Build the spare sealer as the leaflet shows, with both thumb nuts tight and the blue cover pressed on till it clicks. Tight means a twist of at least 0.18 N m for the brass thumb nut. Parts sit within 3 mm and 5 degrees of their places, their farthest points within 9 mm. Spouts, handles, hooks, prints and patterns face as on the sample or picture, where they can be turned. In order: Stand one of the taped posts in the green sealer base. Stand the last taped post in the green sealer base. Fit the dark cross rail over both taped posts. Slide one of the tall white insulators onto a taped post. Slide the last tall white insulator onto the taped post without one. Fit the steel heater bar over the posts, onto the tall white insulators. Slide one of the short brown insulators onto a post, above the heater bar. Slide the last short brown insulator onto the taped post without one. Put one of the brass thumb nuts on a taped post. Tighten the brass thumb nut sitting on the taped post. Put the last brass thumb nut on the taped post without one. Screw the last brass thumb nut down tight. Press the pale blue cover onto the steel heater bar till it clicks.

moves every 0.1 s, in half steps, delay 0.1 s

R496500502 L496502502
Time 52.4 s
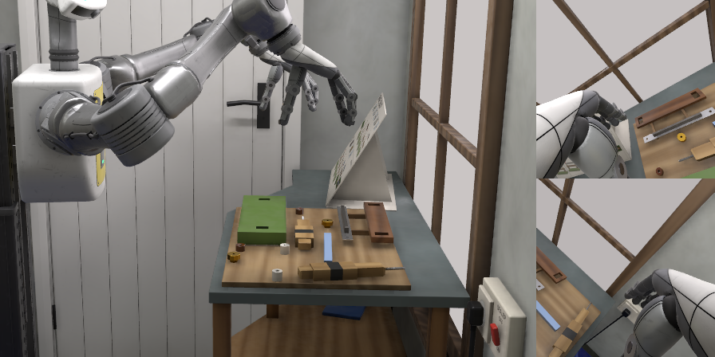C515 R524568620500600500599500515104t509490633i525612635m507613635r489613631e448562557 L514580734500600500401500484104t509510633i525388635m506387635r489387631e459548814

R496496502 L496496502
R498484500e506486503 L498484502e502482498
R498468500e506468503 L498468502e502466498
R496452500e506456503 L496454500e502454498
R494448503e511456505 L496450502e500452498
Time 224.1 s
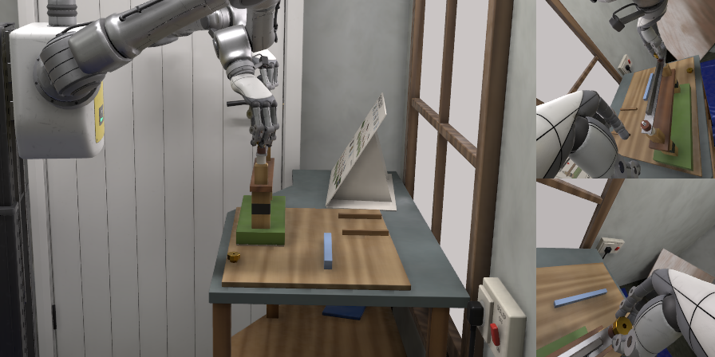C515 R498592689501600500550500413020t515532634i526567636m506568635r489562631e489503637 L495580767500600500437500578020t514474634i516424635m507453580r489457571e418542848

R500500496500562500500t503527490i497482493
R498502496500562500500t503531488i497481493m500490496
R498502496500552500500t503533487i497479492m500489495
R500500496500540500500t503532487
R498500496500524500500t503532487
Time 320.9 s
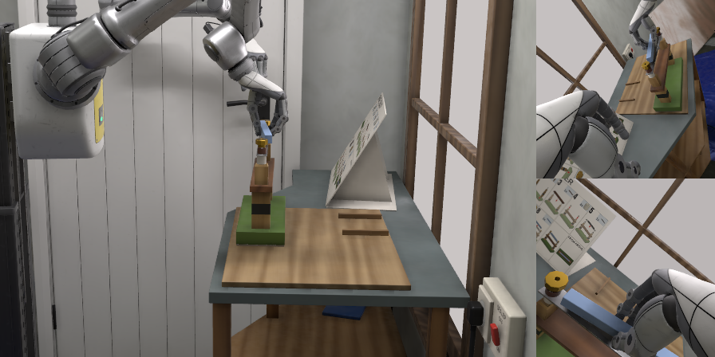C515 R501593721499600501600501506011t515532635i527558635m506559635r489560631e483494647 L487580816500600500437500578020t514474634i516424635m507453580r489457571e388531852

R498504498t505540484
Rt505540484
R498502496t505540483
Rt505540483
R498494496500504500500t505540483
R496488497500508502500t505540483
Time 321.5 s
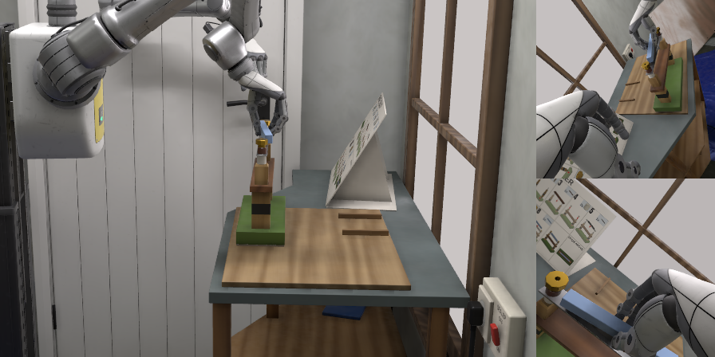C515 R501593721499600501600501507011t515532635i527558635m506559635r489561631e483493647 L487580816500600500437500578020t514474634i516424635m507453580r489457571e387531851

R496486497500510502500t505540483m499490495
R495492495500512502500t505540483
R495498495500512500500t505540483
R495502493500510500500t505540483
R497508494500506500500t505540483
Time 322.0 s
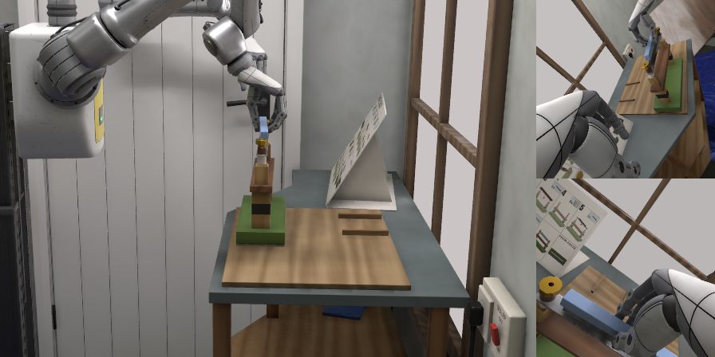C515 R500590720498600501600502498011t515532635i527558635m506559635r489561631e482492648 L487580816500600500437500578020t514474634i516424635m507453580r489457571e387530851

R498510496t505540483
R498508498t505540483
Rt505540483
Rt505540483
Rt505540483
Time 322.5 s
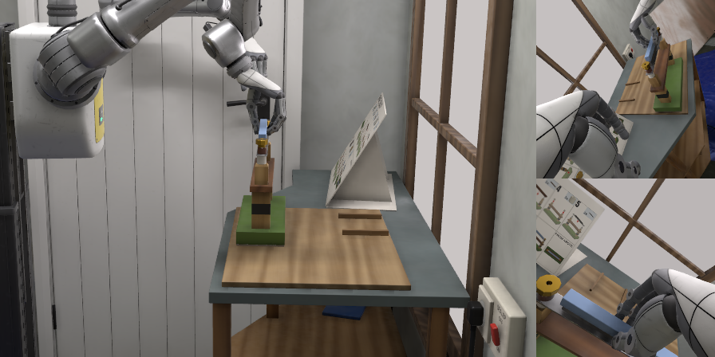C515 R500592720498600501600502495011t515532635i527558635m506559635r489561631e483493649 L487580816500600500437500578020t514474634i516424635m507453580r489457571e387530851

Rt505540483
R500502496500502502500t505540483
R500502498499502504500t505540483
R500506498t505540483
R500512498t505540483
R498514496t505540483m500490495
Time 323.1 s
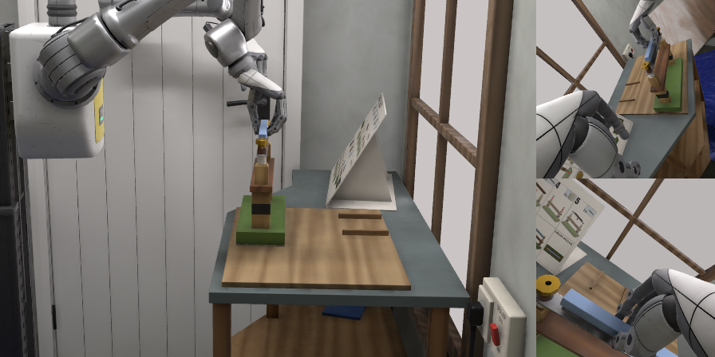C515 R500592720496600500600504494011t515532635i527558635m506559635r489561631e483493649 L487580816500600500437500578020t514474634i516424635m507453580r489457571e387530851

R498514496t505540483
Rt505540483
R498504498t505540483
Rt505540483
Rt505540483
Rt505540483
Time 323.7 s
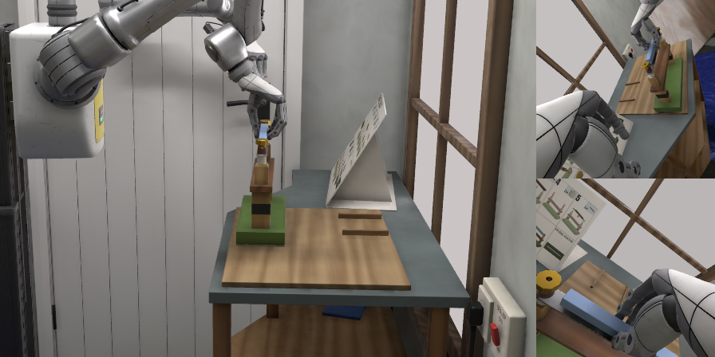C515 R500595720496600500600504494011t515532635i527558635m507559635r489561631e484495650 L487580816500600500437500578020t514474634i516424635m507453580r489457571e387530851

R498506498t505540483
R498512498t505540483
R498516498t505540483
R498518498t505540483
R496518499t505540483
R496520497t505540483r500496499
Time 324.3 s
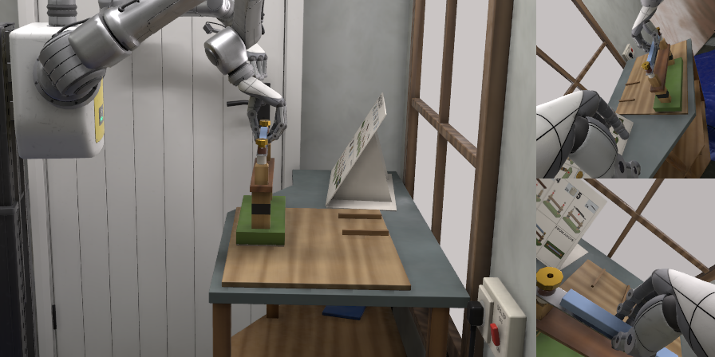C515 R500597720496600501600504494011t515531635i527558635m507559634r489560631e485496651 L487580816500600500437500578020t514474634i516424635m507453580r489457571e387530851

R498520496t505540483
R498520498t505540483m499491497
Rt505540483r500495498
Rt505540483
Rt505540483
R496514497t505540483
R496508497t505540483
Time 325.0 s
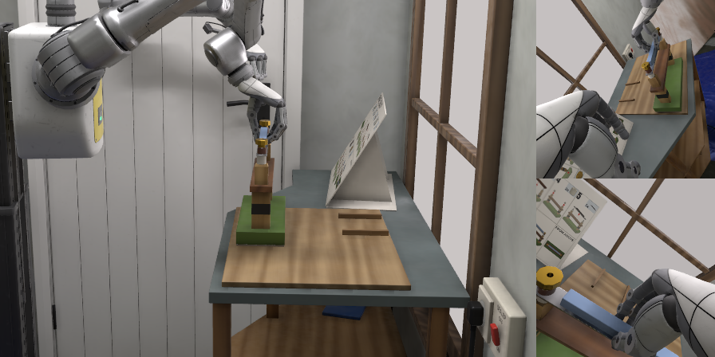C515 R500597720496600500600504494011t515531635i527558635m506559634r489560631e485496651 L487580816500600500437500578020t514474634i516424635m507453580r489457571e388531851

R498502498t505540483
R498498498t505540484e494490503
R496496497t505540483e494490503
Rt505540483e498496500
Rt505540483
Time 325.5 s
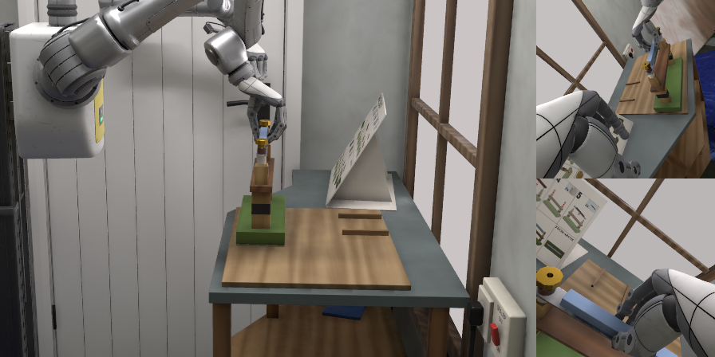C515 R500597720496600500600504494011t515531635i527558635m506559635r489560631e484495651 L487580816500600500437500578020t514474634i516424635m507453580r489457571e387530851

R498498498t505540483
Rt504531489i495488495m500493497r500496499
Rt501511498i498496499m500497499r500499500
Rt500499500i501500500m500501500r500500499
Ri501500500r500500499
Ri501501500m500501500r500501500
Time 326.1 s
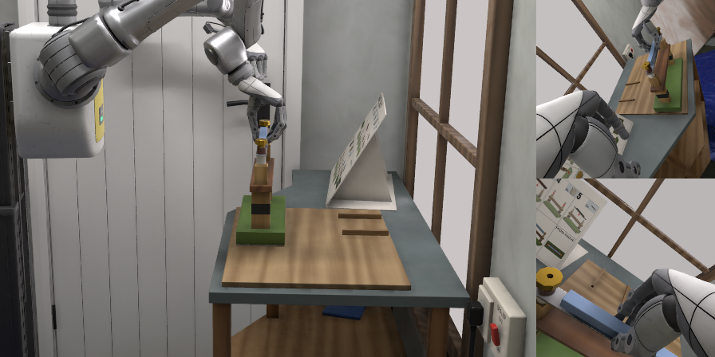C515 R500596720496600500600504494014t515529636i527559635m506560635r489561631e484495651 L487580816500600500437500578020t514474634i516424635m507453580r489457571e387530851

Rt500500499i500501499r500502500
Rt500498499i501503499m500503499r500503500
Rt500496499i501509499m500508500r500508500
Ri499513500m500511500r500510500
Rt500499500r500509500
